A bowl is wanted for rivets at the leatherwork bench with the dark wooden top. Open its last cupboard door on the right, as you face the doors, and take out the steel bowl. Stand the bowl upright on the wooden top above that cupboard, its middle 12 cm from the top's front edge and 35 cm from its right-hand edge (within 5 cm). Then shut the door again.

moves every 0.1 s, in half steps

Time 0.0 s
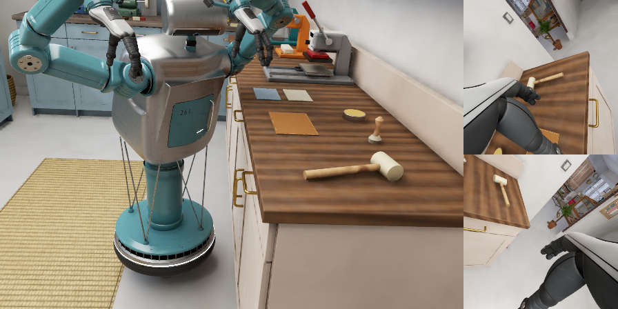C526 R439564488500600500573500432096t515488623i521606624m504606625e369564516 L518565537500600500427500568096t515512623i521394624m504394625e544539609

hold
R506510501499492498500t500506501i500494501m500494500
R515526504499480498500t500511501i500489501m500488500
R525542506498468497500t500511501i500488501m500488500
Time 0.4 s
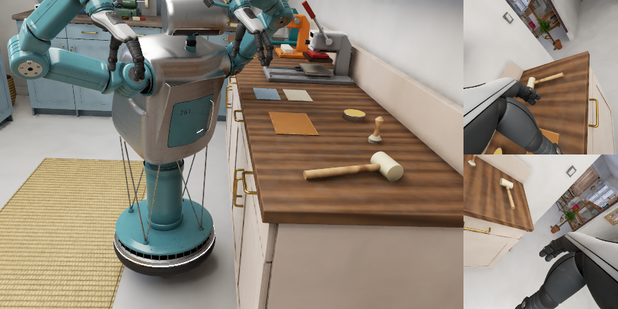C526 R441567488500600499579499439086t515496624i521596626m504598625e370567514 L518565537500600500427500568096t515512623i521394624m504394625e544539609

R533554508496458495500t500512500i500488500m500488500
R540562510495452494500t500512500i500489500m500488500
R545568514495448494500t500511500i500490500m500489500
R549572518495446494500t500509500i500495500m500497500
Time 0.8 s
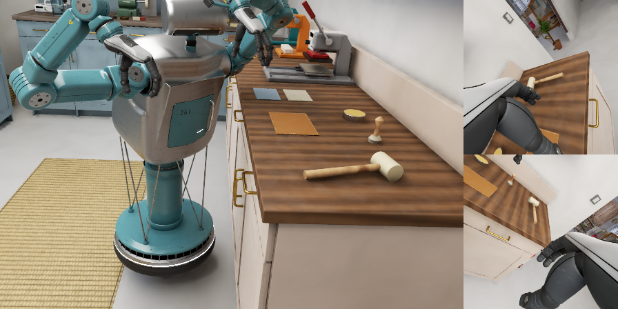C526 R450580490506600496595493470059t515510624i521583626m504584625e375585502 L518565537500600500427500568096t515512623i521394624m504394625e544539609

R551576522494446492500t500501500i500499500m500498500
R551578524494446492500t500503500i500497500m500498500e567610462
R549582528493448490500t501514499i500490499m500493499e546594488
R548584534492448489500t500501500i500499500m500498500e534592502
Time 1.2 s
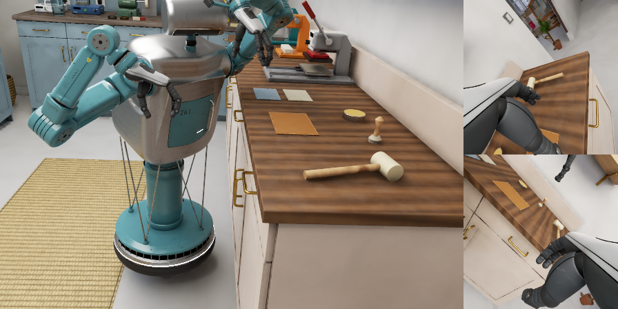C526 R460597496514599495599487509045t516518624i521577625m504580625e388607494 L518565537500600500427500568096t515512623i521394624m504394625e544539609

R548588537493448488500e540598510
R547590540493450488500e544600519
R545590544492452486500e540598530
R543588550492454486500e533592538
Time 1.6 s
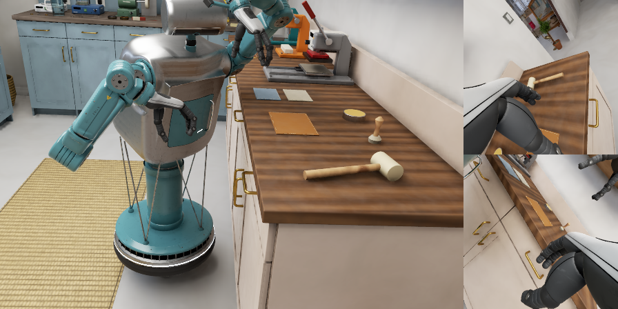C526 R471616505525597496587479544053t515513624i521581626m504581625e396628498 L518565537500600500427500568096t515512623i521394624m504394625e544539609

R542588553492456486500e528584544
R541586554491458484500e524576549
R539584558491460484500
R538582561491462484500
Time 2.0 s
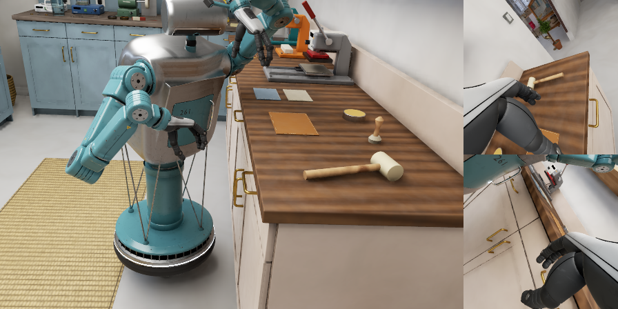C526 R480634517536593500568474569053t515513624i521581626m504581625e401644508 L518565537500600500427500568096t515512623i521394624m504394625e544539609

R539580566491464484500
R537578570489466486500
R536576571489468486500
R535572574488468484500
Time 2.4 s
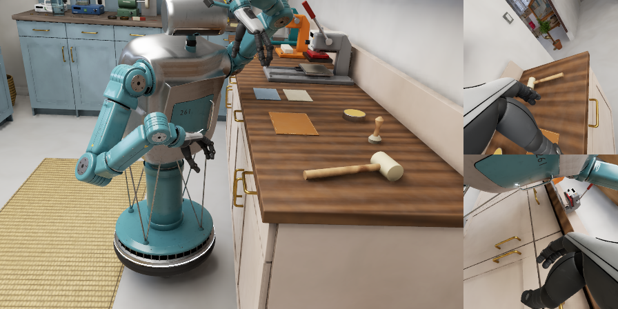C526 R488650531546589503546474585053t515513624i521581626m504581625e404654519 L518565537500600500427500568096t515512623i521394624m504394625e544539609

R533570578486468485500e511534554
R531568582486470485500e511532554
R531566582485472486500e510528550
R531566582484474485500e510522547
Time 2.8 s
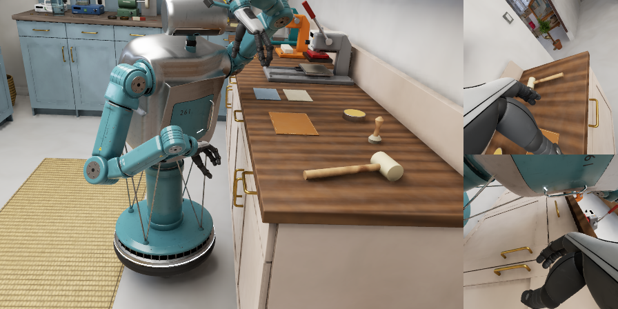C526 R495664548554584504524480595053t515513624i521581626m504581625e406661530 L518565537500600500427500568096t515512623i521394624m504394625e544539608

R533566580482474486500e514520545
R535566574483478488500
R537564562486482491500
R534558549487486492500
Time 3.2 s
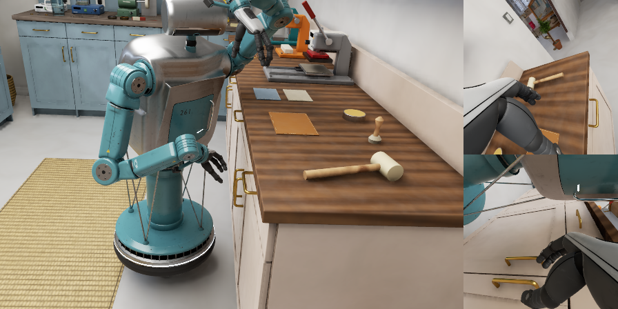C526 R503678563560580503507490599053t515513624i521581626m504581625e409665539 L518565537500600500427500568096t515512623i521394624m504394625e544539608

R530550537488490494500
R521534522492494496500
R509516508
hold
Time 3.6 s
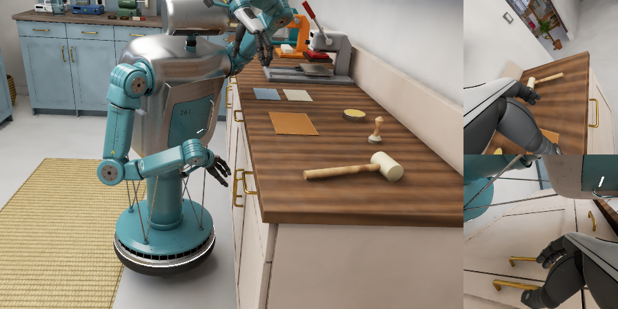C526 R507684567562578502504495600053t515513624i521581626m504581625e412666542 L518565537500600500427500568096t515512623i521394624m504394625e544539608

hold
R503504500i500499500m500499500
R519522498498500501500t500504500i500495500m500495500
R534540499496500501500
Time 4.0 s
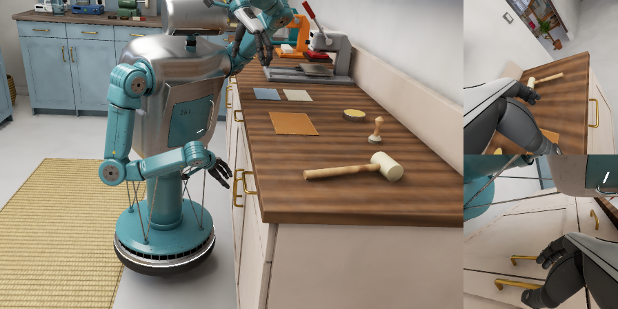C526 R509687567562579501503496600049t515514624i521578626m504578625e413666542 L518565537500600500427500568096t515512623i521394624m504394625e544539609

R542548499494500502500t500505500i500495500m500495500e535506514
R540546500494500502500t500504500i500494500m500495500
R534540502496500501500t500504500i500494500m500495500
R527530500497500500500t500504500i500494500m500495500
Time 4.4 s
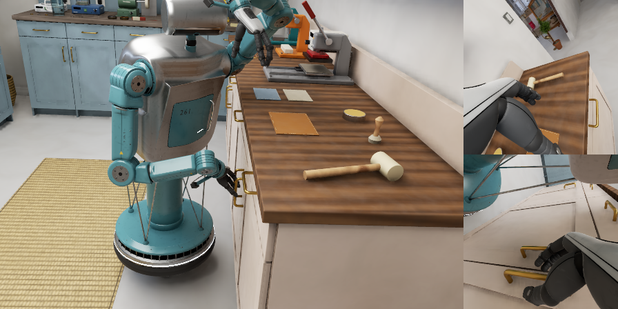C526 R517696567561579499503499600037t515519625i521571626m504572625e420667544 L518565537500600500427500568096t515512623i521394624m504394625e544539609

R514516499497500500500t500504500i500494500m500495500
R504506499t500505500i500494500m500495500
Rt500505500i500494500m500495500
Rt500505500i500494500m500495500
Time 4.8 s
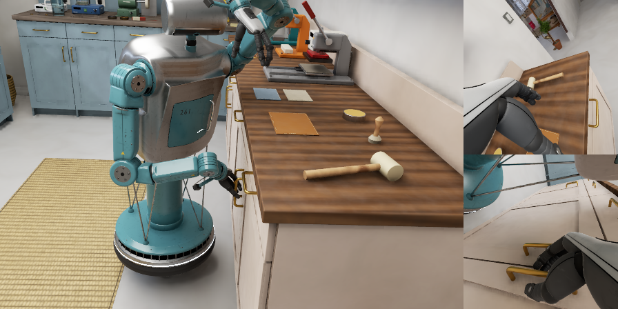C526 R518697567561579498503500600025t515525625i521564626m504566625e422667544 L518565537500600500427500568096t515512623i521394624m504394625e544539609

Rt500505500i500494500m500495500
Rt500505500i500494500m500495500
Rt500505500i500493500m500495500
Rt500505500i500493500m500495500
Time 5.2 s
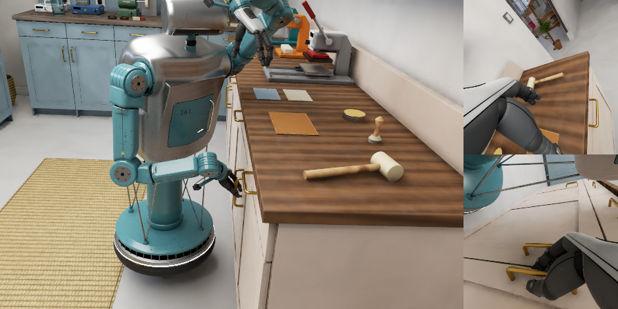C526 R518697567561579498503500600013t516531625i521557626m504560625e422667544 L518565537500600500427500568096t515512623i521394624m504394625e544539609

Rt500505500i500493500m500495500
Rt499505500i500498499m500495500
Rt499506500m500495500
Rt500506500m500495500
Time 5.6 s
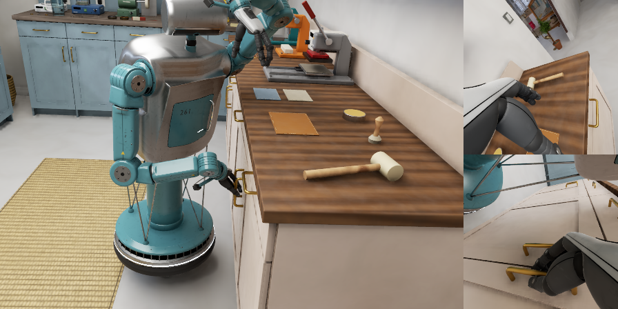C526 R518697567561579498503500600003t515537625i521556626m504553626e422667544 L518565537500600500427500568096t515512623i521394624m504394625e544539609

Rt500506500
Rt500502499i500497499m500499499
Rt501513495i499489496m500497498
Rt503524489i498481492m500493496
R492498499t505531484i498476488m501490495
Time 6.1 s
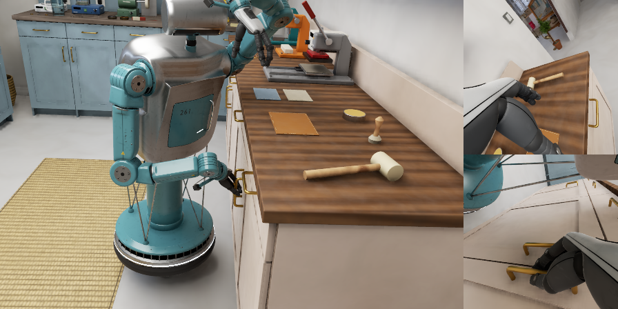C526 R518697566561579498504500600000t515541624i520554625m504549624e422667544 L518565537500600500427500568096t515512623i521394624m504394625e544539609

R483498500
R470498500501498502500t504528486i501478489
R463498498t504527486i499480490
R460498497500498503500
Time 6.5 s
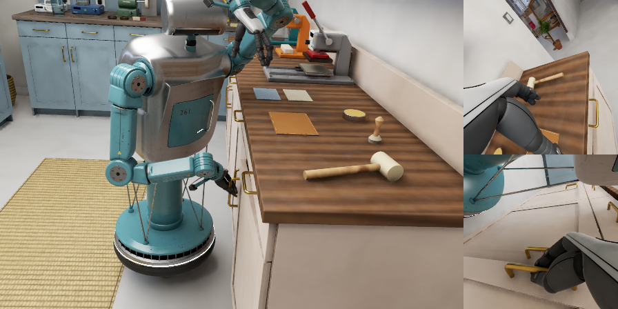C526 R514697566561579498503500600000t516544623i521551625m506547623e417667543 L518565537500600500427500568096t515512623i521394624m504394625e544539609

R456498495500496503500
R447498492i497481490
R440496490501496502500e445488494
R433496488500496503500
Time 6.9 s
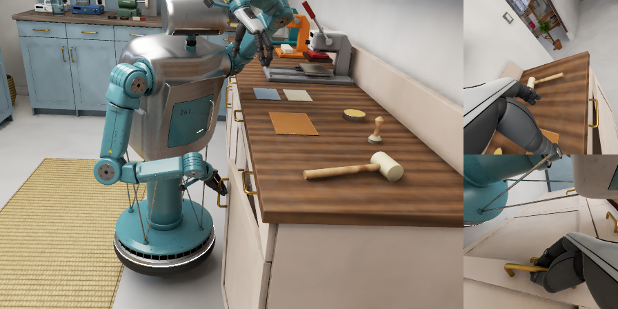C526 R503697564560580500500500600000t516544623i522551625m506547623e408665541 L518565537500600500427500568096t515512623i521394624m504394625e544539609

R428496484500496503500
R422496479501496504500
R415496473501494504500
R409496468501494504500e420452473
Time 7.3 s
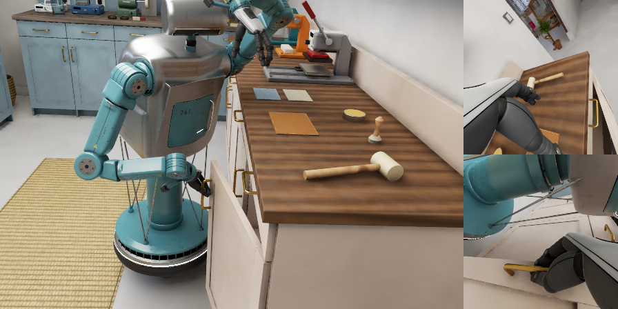C526 R487696559557582502497500600000t516544623i522551625m506547623e394658536 L518565537500600500427500568096t515512623i521394624m504394625e544539609

R404496462499494506500e418442474
R402496456499494506500e420430470
R402498449499492506500e422420466
R401500444501492504500e430414467
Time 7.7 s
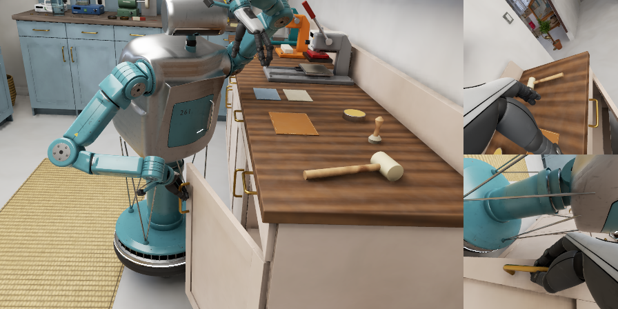C526 R467696550554584504492500600000t516544623i522551625m506547623e377645530 L518565537500600500427500568096t515512623i521394624m504394625e544539609

R406500441501494504500e439412468
R408498437499494506500e450414473
R410498433499494506500e460422480
R413498427498492504500
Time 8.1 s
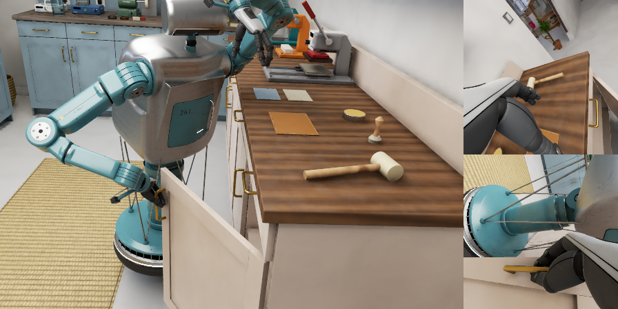C526 R448696537552585507488499599000t516544623i522551625m506547623e367627525 L518565537500600500427500568096t515512623i521394624m504394625e544539609

R416500425498492504500
R422500423498494507500
R428500424498494507500
R436498428499494506500
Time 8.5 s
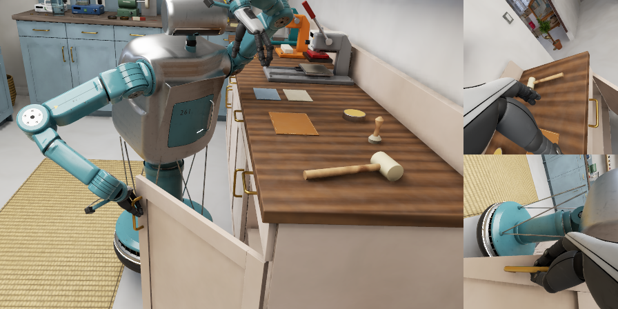C526 R433696521548587509483500598000t516544623i522551625m506547623e363619523 L518565537500600500427500568096t515512623i521394624m504394625e544539609

R443498430498494504500
R448500434498496504500
R454500439498496504500
R461500444500496503500
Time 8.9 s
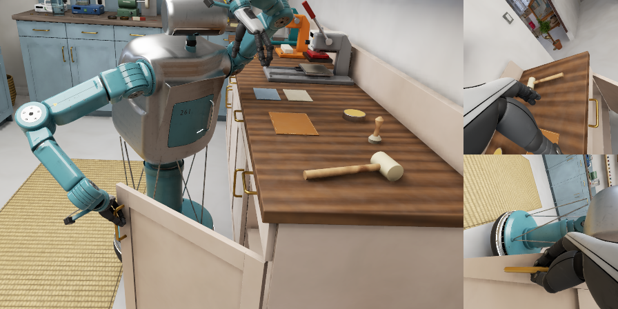C526 R422696507546588510479500598000t516544623i522551625m506547623e364617520 L518565537500600500427500568096t515512623i521394624m504394625e544539609

R466500448500496503500
R471500454498498504500e512488476
R474500459498498504500
R479500468500498503500
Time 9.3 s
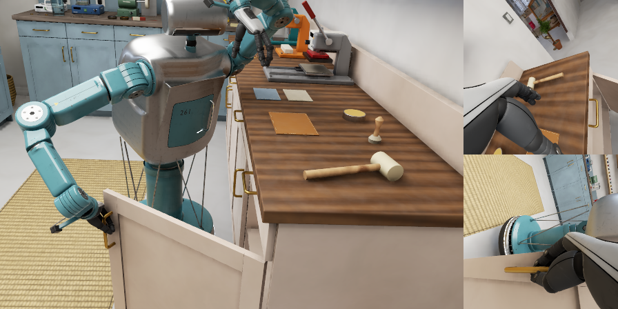C526 R417696498544589511477500597000t516544623i522551625m506547623e367615515 L518565537500600500427500568096t515512623i521394624m504394625e544539609

R482498473
R488498484
hold
R496500501
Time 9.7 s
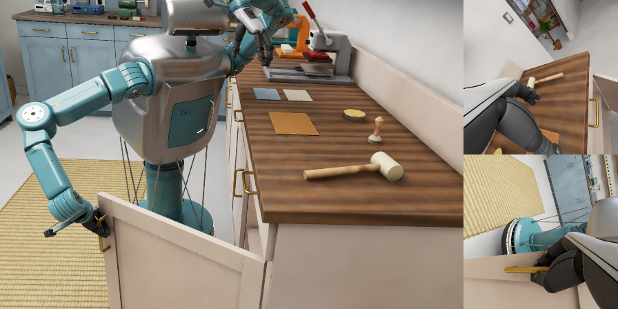C526 R415695494544589511476500597000t516544623i522551625m506547623e368614513 L518565537500600500427500568096t515512623i521394624m504394625e544539609

hold
hold
R500500500500500500500
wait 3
R500500500
hold
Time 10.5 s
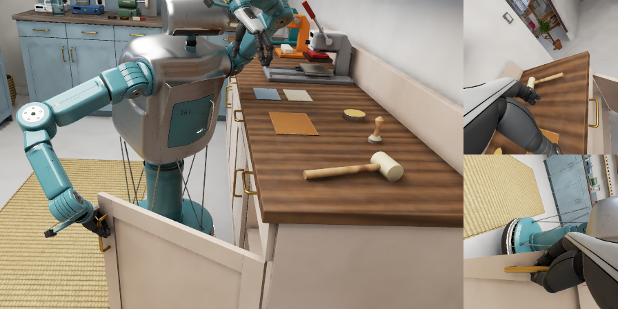C526 R415695494544589511476500597000t516545623i522551625m506547623e368614513 L518565537500600500427500568096t515512623i521394624m504394625e544539608

hold
Rt503526485i498482490m498494496
Rt502518490i499488494m498497498
Rt500503497i501498499m499500500
Rt500495500i501502500m502503501
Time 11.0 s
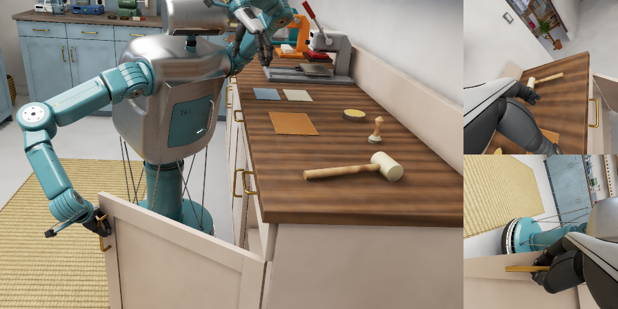C526 R415695494544589511476500597000t516547621i524553625m504545622e368614513 L518565537500600500427500568096t515512623i521394624m504394625e544539609

Rt499494501i499502501m501505502
Rt499494501i500503501m501505502
Rt499494501i500503500m500505501
Rt498490501i500506499m501510501
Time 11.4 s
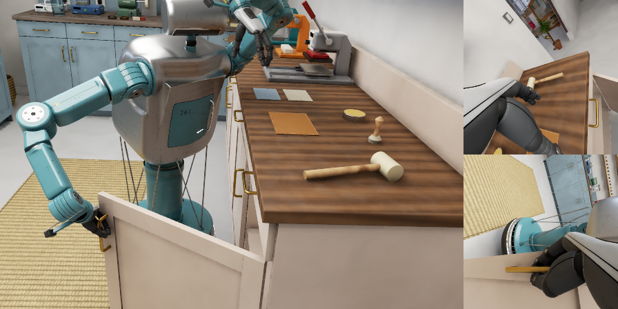C526 R415695494544589511476500597000t516540622i523556626m505550624e368614513 L518565537500600500427500568096t515512623i521394624m504394625e544539609

Rt499486502i499511500m500514501
Rt499484501i499516500m500519501
Rt500489501i499511500m499518501
Rt500494501i499505500m499509501
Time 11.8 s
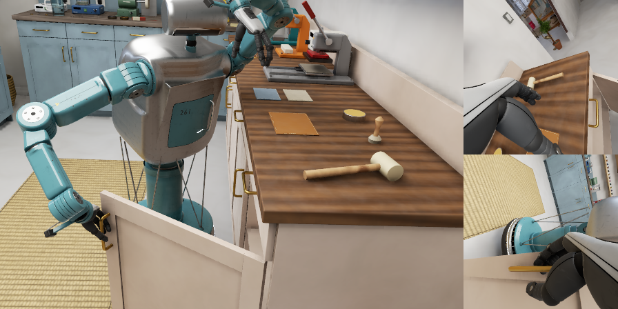C526 R415695494544589511476500597031t514524623i522571625m505569625e368614513 L518565537500600500427500568096t515512623i521394624m504394625e544539609

Rm499502501
R497496500 L504500502
R487478500 L516496511499500498500
R476458498i500499500 L531492522498500497500
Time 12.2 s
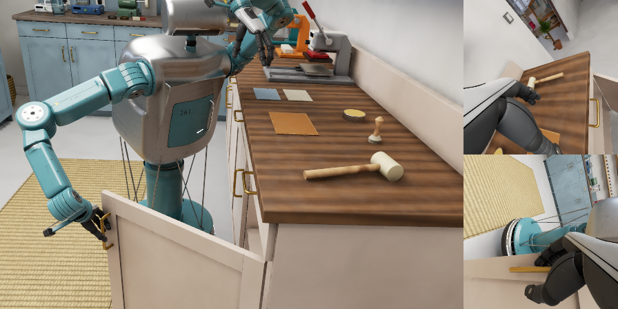C526 R414694494544589511476500597035t514522624i522572626m504572626e367614514 L519565538500600500427500568096t515512623i521394624m504394625e545539609

R468440494500502500500 L543488530496500495500
R469428488498508501500t501501500 L551488534496500495500
R480416480494516499500 L559486538494500495500
R501410472488526497500 L564486542494500495500
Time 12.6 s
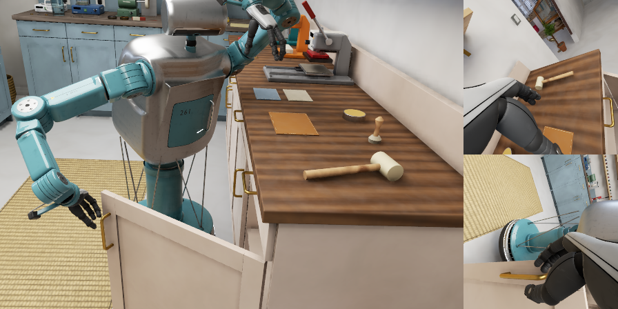C526 R408679491544589506482502598034t515523624i522571626m504572626e362613521 L530562545504600496427505568096t515512623i521394624m504394625e552540618

R531412464481532492500e484506532 L568484544495500494500e539508558
R557418462475536486500e489508526 L568484544495500494500e536508561
R575424476474540482500 L569482546494500492500e534512562
R585430497476542478500 L569484546494500492500e532516559
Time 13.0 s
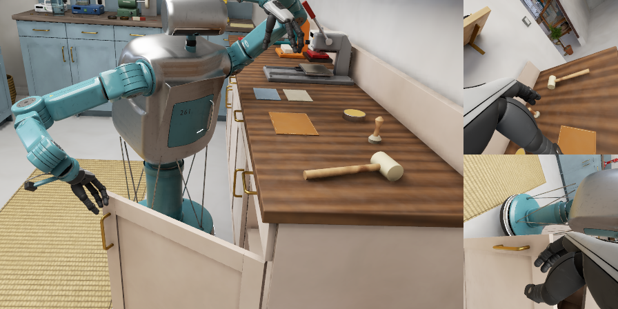C526 R418662483550584480508519598034t515523624i522571626m504572626e359615528 L544558554509599492428512568096t515512623i521394624m504394625e560542630

R593446518484542475500 L569484546495500494500
R600464533490540473500 L569484546495498494500
R604486542496536471500 L566484545495498494500
R608502547502532473500e503532528 L565484544495500494500
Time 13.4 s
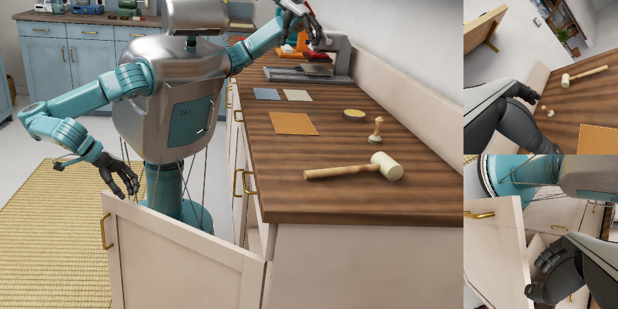C526 R439653488554572457539523589034t515523624i522571626m504572626e359622536 L559555563513598488428518567096t515512623i521394624m504394625e566547642

R608510547511530474500e507522510 L560484540494500495500
R608514547515526476500 L556486538494500495500
R607514543520522477500 L550488533495500494500
R609510539526520481500 L543492528
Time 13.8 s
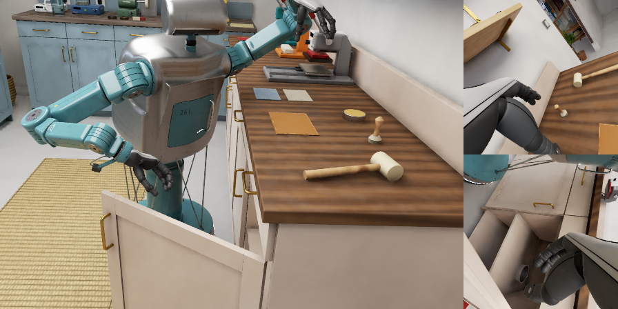C526 R461655497557567453559507580034t515523624i522571626m504572626e361627535 L571552571517597484429524566096t515512623i521394624m504394625e570551651

R610498533531518484500 L534492522498500497500
R604486529533514488500 L528494517498500497500
R589474526533512490500 L514496509
R573466520530508493500
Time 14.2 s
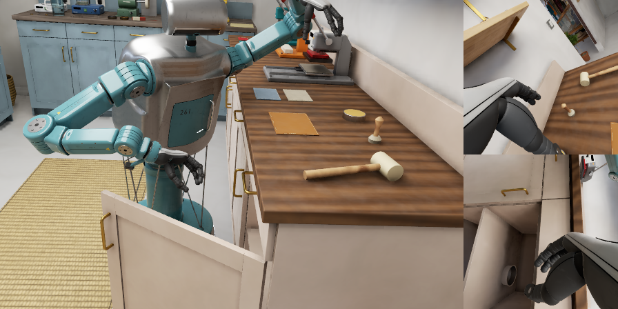C526 R482652504558572462568483572034t515523624i522571626m504572626e370626518 L577551575519597482429526566096t515512623i521394624m504394625e571553655

R554464515524506495500
R540470510518504497500
R522484506
R508496501503500500500
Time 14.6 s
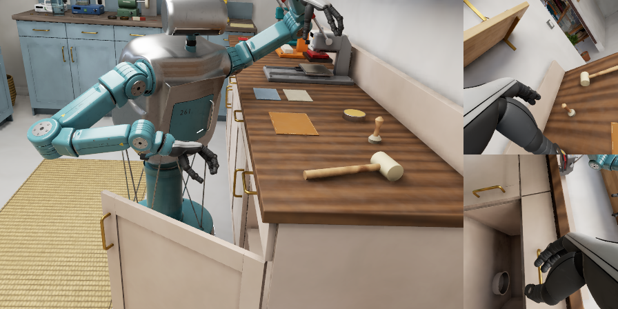C526 R491646506559575469570473566034t515523624i522571626m504572626e377625510 L577551575519597482429526566096t515512623i521394624m504394625e571553655

L500500500
hold
hold
Rt506502501i500505500m500501500
Rt531517497i501526499m500514503
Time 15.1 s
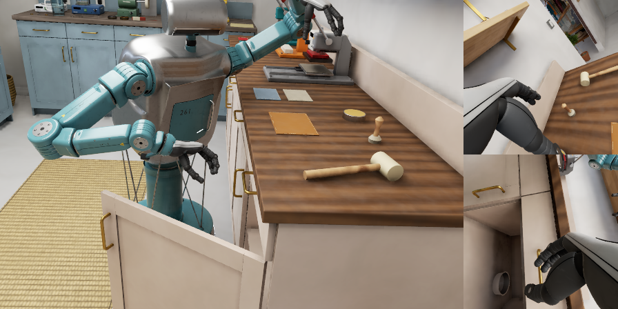C526 R491646506559575469570473567034t516523624i522572626m504572626e377625509 L577551575519597482429526566096t515512623i521394624m504394625e571553655

Rt548538484i503549490m500536502
Rt544555467i504557478m500566486
Rt516561456i504544474m500563476
Rt494547463i502524481m501536481
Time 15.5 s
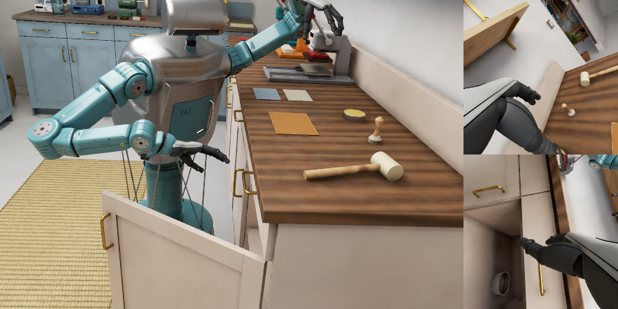C526 R491646506559575469570473567042t572577595i526633607m504636617e377625509 L577551575519597482429526566096t515512623i521394624m504394625e571553655

Rt488525480i501508493
Rt492508495i498496504m500504496
Rt497492507i493475520m499478513
Rt492478513i491444528m499430514
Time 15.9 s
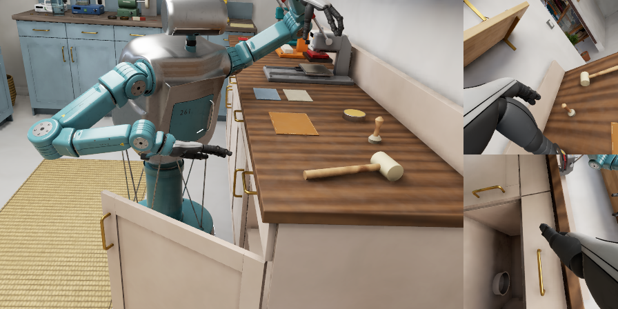C526 R491646506559575469570473567023t559600578i524633608m504643611e377625509 L577551575519597482429526566096t515512623i521394624m504394625e571553655

Rt481464511i493421519m501403481
Rt469456500i497434506m503425453
Rt471463493i501462497m502467455
Rt483478494i501487497m501494479
